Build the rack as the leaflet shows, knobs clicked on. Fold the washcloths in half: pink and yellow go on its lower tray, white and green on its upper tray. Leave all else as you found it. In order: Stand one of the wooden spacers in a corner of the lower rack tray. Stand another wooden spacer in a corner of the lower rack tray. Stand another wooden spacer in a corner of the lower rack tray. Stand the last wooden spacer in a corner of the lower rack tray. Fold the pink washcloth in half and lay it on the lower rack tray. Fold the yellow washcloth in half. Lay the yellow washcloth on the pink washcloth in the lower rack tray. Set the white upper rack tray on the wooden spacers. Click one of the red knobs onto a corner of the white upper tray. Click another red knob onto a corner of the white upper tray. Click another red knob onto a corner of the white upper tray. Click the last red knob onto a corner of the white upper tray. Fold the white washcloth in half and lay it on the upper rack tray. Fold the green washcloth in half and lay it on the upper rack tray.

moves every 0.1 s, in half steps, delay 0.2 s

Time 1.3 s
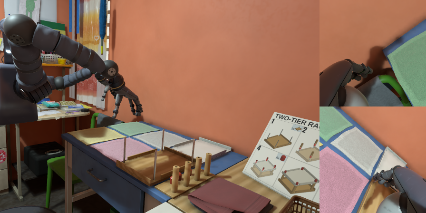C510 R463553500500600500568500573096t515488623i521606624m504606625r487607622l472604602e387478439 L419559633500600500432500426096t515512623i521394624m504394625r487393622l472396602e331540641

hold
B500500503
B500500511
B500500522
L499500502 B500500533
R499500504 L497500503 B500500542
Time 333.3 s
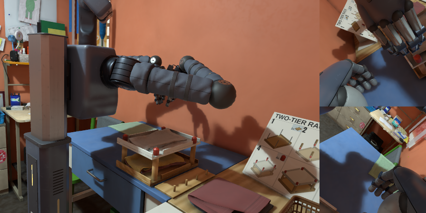C510 R504542523498600502423497564040t515520624i521575625m504574625r488575622l473576609e549517437 L510541559502600498423503564039t515480624i521426625m504426625r487426621l472424609e418499604

Rt528563458i505551474m500564478r495560480l490535485
Rt498556459i503527481m500540481r496549476l491533482
Rt486535474i501511490m500518487l495521486
Rt492512491i499502498r500505495
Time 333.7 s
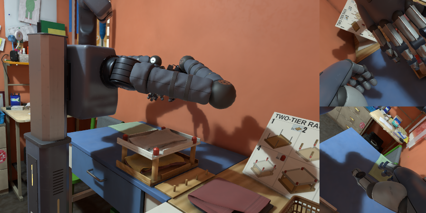C510 R504542523498600502423497564046t571569600i525631609m504629621r485618617l466597604e549517437 L510541559502600498423503564039t515480624i521426625m504426625r487426621l472424609e418499604

Rt495496505i495484514m500485510r500494505
Rt494481513i490452528m500442517r502461519l501486509
Rt484467513i492423524m501407490r505416505l507449513
Rt472458504i497425509m502419456r507411468l514425487
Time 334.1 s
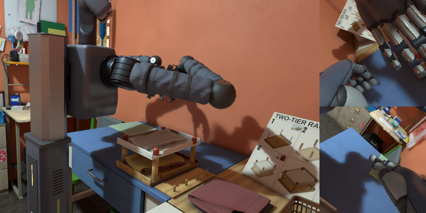C510 R504541523498600502423497564020t559599579i523632609m504637616r483637605l461618590e549517437 L510541559502600498423503564039t515480624i521426625m504426625r487426621l472424609e418499604

Rt471461495i500454498m503458452r505443451l514440461
Rt479473495i501481496r503482464l512473461
Rt489487495i500494498m500499492
Rt495497497i500496499r500499493l501499494
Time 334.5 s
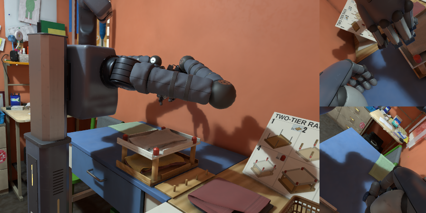C510 R504542523498600502423497564000t530553585i517551625m506544579r490541577l476540572e549517437 L510541559502600498423503564039t515480624i521426625m504426625r487426621l472424609e418499604

R501500498t497498497i500498500r500500495l500500496
R506504492500502500500
R514510482500504500500
R525516469499508498500i500501500
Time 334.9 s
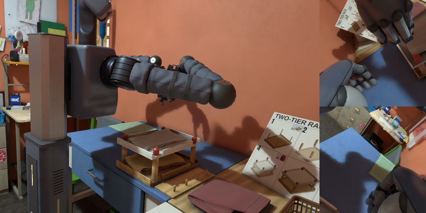C510 R505542523498600502423497564000t521545581i517547624m506544575r490540567l478538560e549517437 L510541559502600498423503564039t515480624i521426625m504426625r487426621l472424609e418499604

R533520458498510499500
R535522454498510499500
R535522454500510500500i500502501
R536522455500510500500i500502501
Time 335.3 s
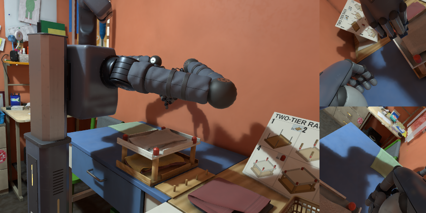C510 R511545516499600501427498569000t521544580i518545624m506544575r490540566l478538560e546515427 L510541559502600498423503564039t515480624i521426625m504426625r487426621l472424609e418499604

R536522455498510499500
R536522457498510499500
R536522457499510498500
R536524455499510498500
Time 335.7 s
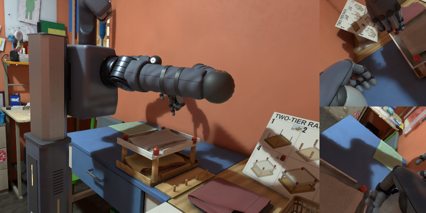C510 R518550507499600501432499574000t521544580i518547624m506544575r490540566l478538560e539509412 L510541559502600498423503564039t515480624i521426625m504426625r487426621l472424609e418499604

R533528458498510499500
R528538466
R526546474500504500500
R520548482500502500500
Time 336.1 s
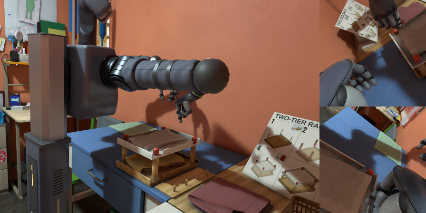C510 R526555497500600500438500579000t521544580i518547624m506544575r490540566l478538560e531502403 L510541559502600498423503564039t515480624i521426625m504426625r487426621l472424609e418499604

R513544488
R507536494
R501528498
R500518500
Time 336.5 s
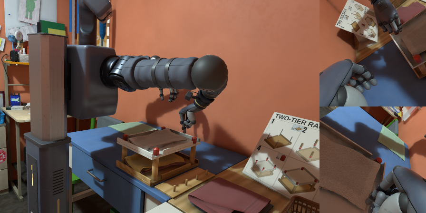C510 R530567493500600500439500580000t521544580i518547624m506544575r490540566l478538560e529500401 L510541559502600498423503564039t515480624i521426625m504426625r487426621l472424609e418499604

R500510500
hold
hold
R500500500
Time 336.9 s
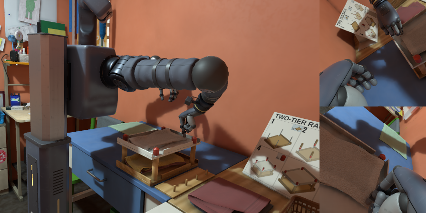C510 R531570492500600500439500580000t521544580i518547624m506544575r490540566l478538560e530501402 L510541559502600498423503564039t515480624i521426625m504426625r487426621l472424609e418499604

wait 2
R500502500
hold
R498502501
R498504501
hold
R500502500
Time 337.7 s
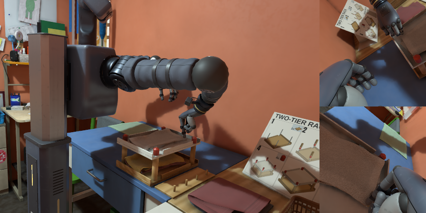C510 R531571492500600500439500580000t521544580i518547624m506544575r490540566l478538560e530501402 L510541559502600498423503564039t515480624i521426625m504426625r487426621l472424609e418499604

R500502500
hold
R500500500
R500500500
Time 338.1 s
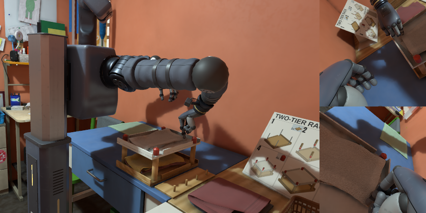C510 R530571492500600500439500580000t521544580i518547624m506544575r490540566l478538560e530501402 L510541559502600498423503564039t515480624i521426625m504426625r487426621l472424609e418499604

R500502500
hold
R499500504
R500500508
R501500510
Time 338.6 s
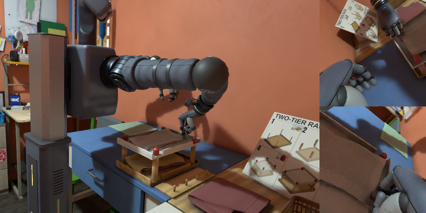C510 R531572492500600500439500580000t521544580i518547624m506544575r490540566l478538560e530501402 L510541559502600498423503564039t515480624i521426625m504426625r487426621l472424609e418499604

R500500508
R500502508
R500502508
R498502509
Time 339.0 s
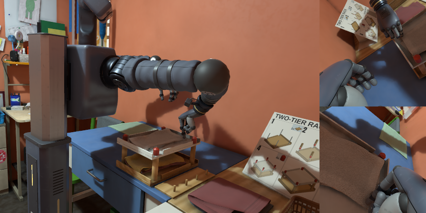C510 R531572494500600500439500580000t521544580i518547624m506544575r490540566l478538560e532502403 L510541559502600498423503564039t515480624i521426625m504426625r487426621l472424609e418499604

R498500509
R500500508
R500502508i499501500
R500502508
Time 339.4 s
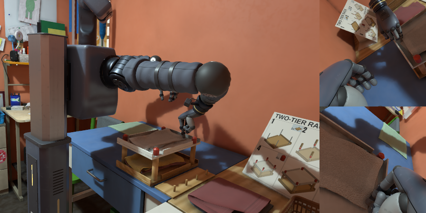C510 R531572496500600500439500580000t521544580i518547624m506544575r490540566l478538560e533504404 L510541559502600498423503564039t515480624i521426625m504426625r487426621l472424609e418499604

R500502508
R500502508i500502501
R500504508i500502501
R500504508
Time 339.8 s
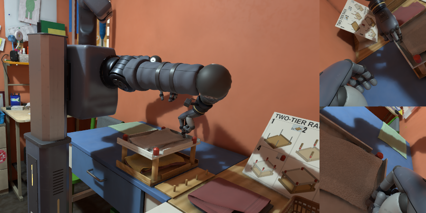C510 R531573498500600500439500580000t521544580i518546624m506544575r490540566l478538560e534505406 L510541559502600498423503564039t515480624i521426625m504426625r487426621l472424609e418499604

R500502506i499503501
R499502504
Ri499504501
Ri499505501
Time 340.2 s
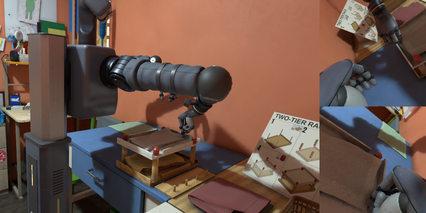C510 R531573500500600500439500580000t521544580i518546624m506544575r490540566l478538560e535507407 L510541559502600498423503564039t515480624i521426625m504426625r487426621l472424609e418499604

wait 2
R500494500
R500484500
R500466500i499505502
R498452501i500503501
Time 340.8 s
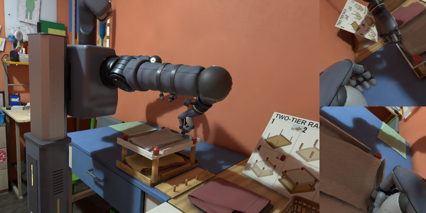C510 R531572500500600500439500580000t521544580i517546624m506544575r490540566l478538560e535507407 L510541559502600498423503564039t515480624i521426625m504426625r487426621l472424609e418499604

R495448503i500501500
R492448508500498500500
R489448513501496502500i500499500
R488452518i500498500
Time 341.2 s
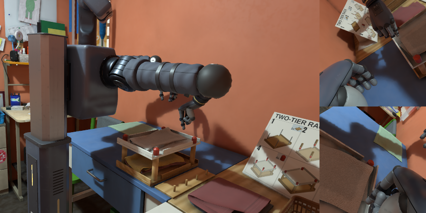C510 R530562500501600500439500579000t521544580i517549625m506544575r490540566l478538560e534505406 L510541559502600498423503564039t515480624i521426625m504426625r487426621l472424609e418499604

R488458518501498502500i500499500
R488464516502496501500
R490474511
R493486506
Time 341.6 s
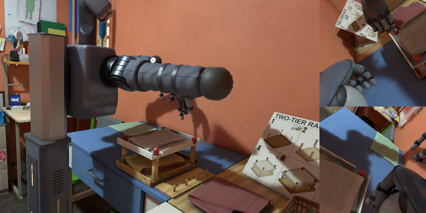C510 R527552504499600501437499578000t521544580i517548624m506544575r490540566l478538560e536507408 L510541559502600498423503564039t515480624i521426625m504426625r487426621l472424609e418499604

R497494503
hold
hold
Ri500501500
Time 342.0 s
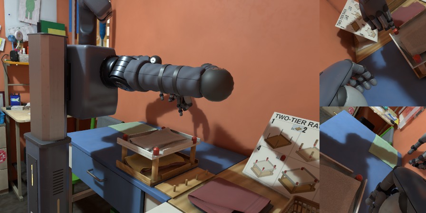C510 R526549505499600501437498577000t521544580i517548625m506544575r490540566l478538560e537507410 L510541559502600498423503564039t515480624i521426625m504426625r487426621l472424609e418499604

Rt500501508i499509503m500499504
Rt498492529i499526505m500502520r500499513l501499505
Rt496468543i499546503m498523541r499507537l500501527
Rt495449534i502545499m498555544r497544553l497525546
Rt497455515i505529497m499553528r498561541l492559538
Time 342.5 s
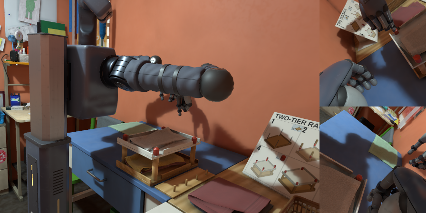C510 R526549505499600501437498577000t520544591i517556627m506543582r490539569l478538561e537507410 L510541559502600498423503564039t515480624i521426625m504426625r487426621l472424609e418499604

Rt499472500i504517496m500539508r499552517l494560516
R500498500m500517500r499529500l498541496
Rr500513498
Rt500498499l501506497
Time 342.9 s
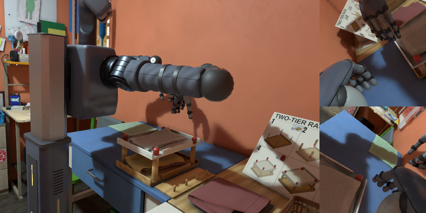C510 R526549505499600501437498577093t516493624i520601626m504599626r488594624l472588609e537507410 L510541559502600498423503564039t515480624i521426625m504426625r487426621l472424609e418499604

Rt499500500i501499500m500500499r500501499l500502499
R494500508 L495502505
R485502521t500503501i500497501m500497500r500497500l500498501 L491504515
R468504544t500503501 L484508533500502500500
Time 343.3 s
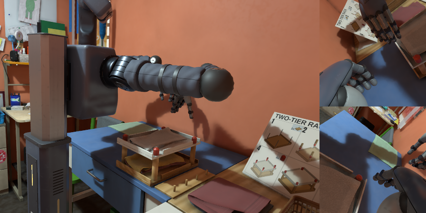C510 R526549505499600501437498577096t515488623i521605624m504606625r488606622l472604603e537507410 L510541559502600498423503564039t515480624i521426625m504426625r487426621l472424609e418499604

R449506567500498500500t500501500i500497501l500499500 L474512552
R440508580t500503501r500496500l500498501 L468514560500504500500
R439508582500498500500t500510502i500495501m500498500r500494500l500496502e536544600 L466516561
R438508580t500506501i500495500m500495500r500497500l500500501e531532602 L468516560500504500500
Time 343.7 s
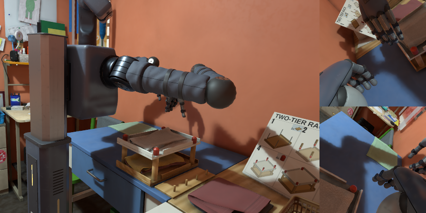C510 R518550516499600501436498577096t515491624i521602625m504603625r488603622l472601604e543514419 L505543567502600498424503565039t515480624i521426625m504426625r487426621l472424609e413501606

R440506578t500503500r500496500l500500501e522530606 L468514560
R440506580502498499500t500500499i500498499m500495500r500496500l500499500 L468514560500502500500
R440508580t500501499i500497500m500495500r500496500l500497502 L468516560500504500500e468510511
R440508580t500503500i500496500m500495500r500496500l500495502 L468518560e471506508
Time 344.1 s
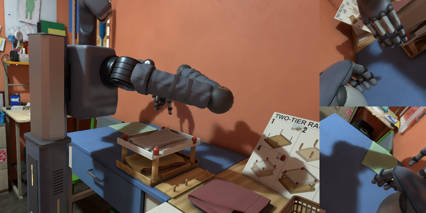C510 R504552534499600501435499576085t515497625i521596626m504599625r488598622l472600605e549522443 L498547581502600498425503567039t515480624i521426625m504426625r487426621l472424609e404505609

R440506580502498501500t500504500i500495500m500495500r500496500l500493503 L468514558501502502500
R440506580t500505500i500496500m500495500r500496500l501493503 L468514558501504502500
R440508580i500496500m500495500r500496500l501495502 L468514560500504500500
R440508580t500504500i500495500m500495500r500495500l500495501 L468516560
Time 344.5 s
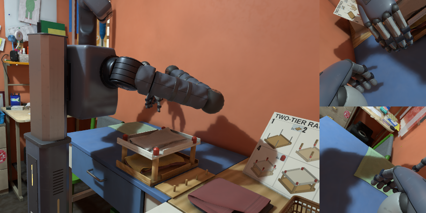C510 R491554552498600501434498575076t515501625i521591625m504592625r488592622l472593608e549527467 L491550594502600498427503568039t515480624i521426625m504426625r487426621l472424609e397508611

R440508580502498499500t500504500m500495500r500495500l500495501 L468514560500502500500
R440508580t500504500i500496500m500495500r500495500l500496500 L468516558500504500500
R442508577t500505500i500495500m500495500r500495500l500496500 L470516558501504502500e490504501
R442506579501498502500i500495500m500495500r500495500l500496500 L470518558501504502500e492502500
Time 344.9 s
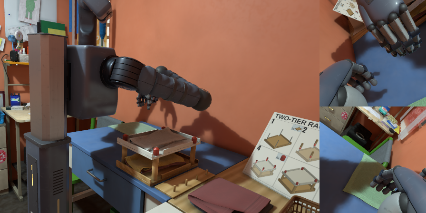C510 R478556570499600501433498574065t515506625i521586625m504586625r488587622l472586609e542530489 L484554607502600497429503570039t515480624i521426625m504426625r487426621l472424609e392511612

R442506579t500505500i500495500m500495500r500495500l500496500 L471522555e492504500
R440508580502498499500i500495500m500495500r500495500l500496500e445492572 L472534553500502500500
R442512579t500504500i500496500m500496500r500496500e441488567 L475542546
R461508556t500504500 L483532529502502499500
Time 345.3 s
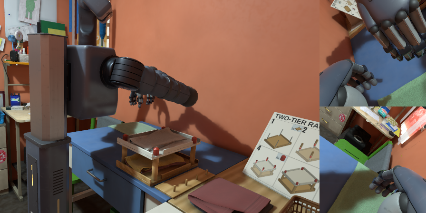C510 R466557586498600501433498574055t515510625i521581625m504581625r488581622l472582609e531530508 L478558618501600497430503572039t515480624i521426625m504426625r487426621l472424609e390512612

R485504521t500504500 L493512512
R500498500502500501500t500508499i500495499m500497499
Rt499500500i500499500m500499500 L503498495
Rt499500500i500501500
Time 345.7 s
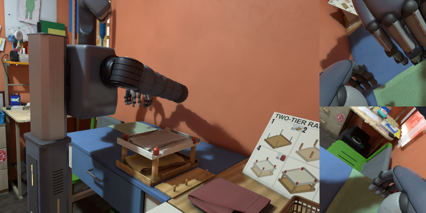C510 R457559598499600501432498573046t515516625i521577625m504577625r488577622l472579609e522528518 L474564625502600498431503573039t515480624i521426625m504426625r487426621l472424609e389515612

R501502502t500498500m500501500
Rm500501500
L500500500
hold
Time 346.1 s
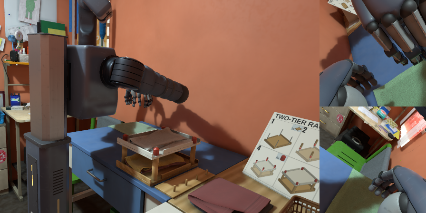C510 R457559597498600502432497573044t515517624i521576625m504576625r488577622l472579609e522528518 L474564625502600498431503573039t515480624i521426625m504426625r487426621l472424609e389515612

L500500500
hold
hold
R499508502 L499506502
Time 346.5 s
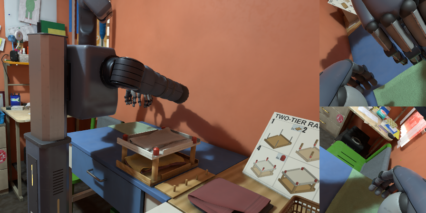C510 R457559597498600502432497573045t515517624i521577625m504576625r488577622l472579609e522528518 L474564625502600498431502573039t515480624i521426625m504426625r487426621l472424609e389515612

R494518508t500501500r500499500l500499500 L499514502
R488534518i500499500m500499500 L496528507
R484550525m500499500 L493540512
R482558527t500505500i500497500 L491544515
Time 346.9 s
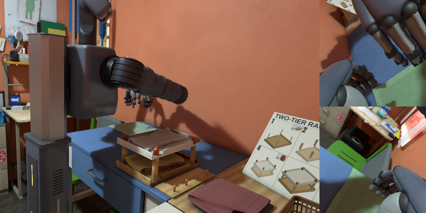C510 R457561599498600502432497573044t515517624i521577625m504576625r488577622l472579609e521529518 L474566626502600498431502573039t515480624i521426625m504426625r487426621l472424609e389515611

R482558527t499500500i501500500r500499500l500499500 L493544514
R482556527t500504500i500498500m500499500e472514513 L493546512
R482556525t500499500i500499500m500500501e475500517 L492544510
R483550523i500499500m500499500e480490518 L492540510
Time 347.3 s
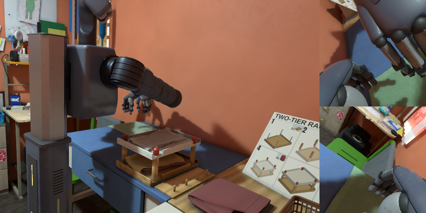C510 R453574605498600502432498573041t515520624i521575625m504576625r488576622l472578609e515534521 L472576629502600498431503573039t515480624i521426625m504426625r487426621l472424609e390520611

R487542520e481492515 L492534510
R491530515e484498510 L496524507
R496518509 L499514504
hold
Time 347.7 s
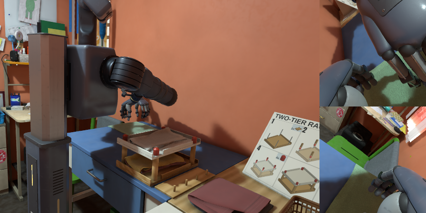C510 R449585610498600502432498573040t515519624i521574625m504575625r488576622l472577609e510533525 L470585631502600498431503573039t515480624i521426625m504426625r487426621l472424609e391524610

hold
hold
hold
hold
hold
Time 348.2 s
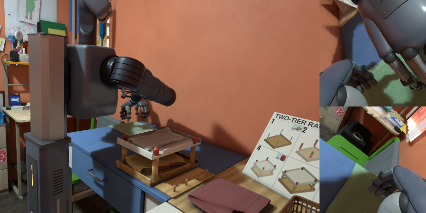C510 R449586611498600502432497573040t515519624i521574625m504575625r488576622l472577609e508534525 L470586632502600498431503573039t515480624i521426625m504426625r487426621l472424609e392525610

hold
L501498498
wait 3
B496500497
B485500489
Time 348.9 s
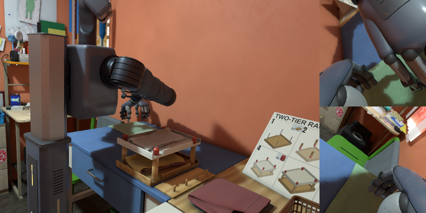C510 R449586611498600502432497573040t515519624i521574625m504575625r488576622l472577609e508534525 L471586631502600498431502573039t515480624i521426625m504426625r487426621l472424609e392525610

B470501478
B457501468
R497494488 L497492488 B449502463
B446502461
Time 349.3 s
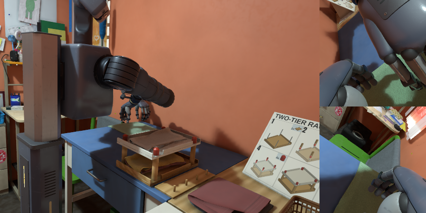C510 R449587606498600501434498575040t515519624i521574625m504575625r488576622l472577609e505534517 L471587626501600497434503575039t515480624i521426625m504426625r487426621l472424609e392525605

B449502464
B458501471
B471501480
R501502504 B486500490
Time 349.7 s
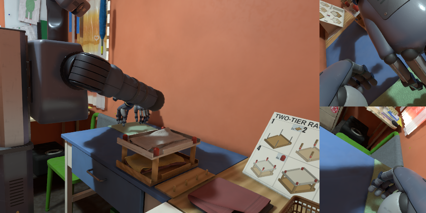C510 R447586582499600503443497582040t515519624i521574625m504575625r488576622l472577609e494534490 L471585600501600498443502582039t515480624i521426625m504426625r487426621l472424609e391525590

R501502504 L501502504
hold
hold
hold
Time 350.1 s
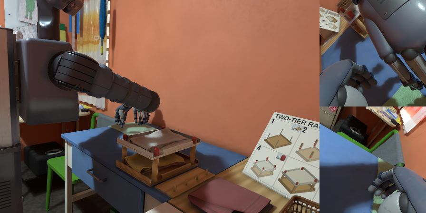C510 R446586576499600503447497584040t515519624i521574625m504575625r488576622l472577609e489534481 L471586592501600498446502584039t515480624i521426625m504426625r487426621l472424609e390525585

L499498496
hold
hold
hold
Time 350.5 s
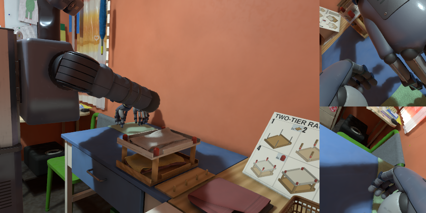C510 R446586576499600502446497584040t515519624i521574625m504575625r488576622l472577609e489534481 L471586592501600498446502584039t515480624i521426625m504426625r487426621l472424609e390525585

hold
R504486493 L502488493
R509470485 L509474485
R518444473e536468480 L518452475
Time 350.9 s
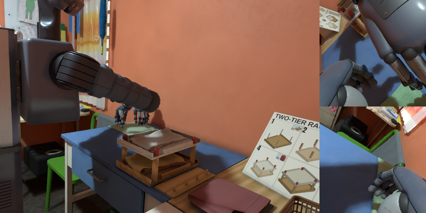C510 R446586576499600502446497584040t515519624i521574625m504575625r488576622l472577609e489534481 L471586593501600498446503584039t515480624i521426625m504426625r487426621l472424609e390525585

R525424460e549450473 L524432465
R528414456e549450466 L526424458
R527414454e543456466 L528424456
R531418451e541462460 L530428455
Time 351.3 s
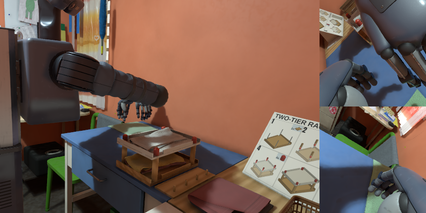C510 R450573569499600503446497584040t515519624i521574625m504575625r488576622l472577609e496527477 L475574587501600498446502584039t515480624i521426625m504426625r487426621l472424609e390521586

R532426442498498501500e542464454 L531434453500498500500
R535440429498496501500e543472443 L535444443500494500500
R536458418498494501500e544480431 L539454434500492500500
R537476412498492501500e541494421 L541470427500490500500
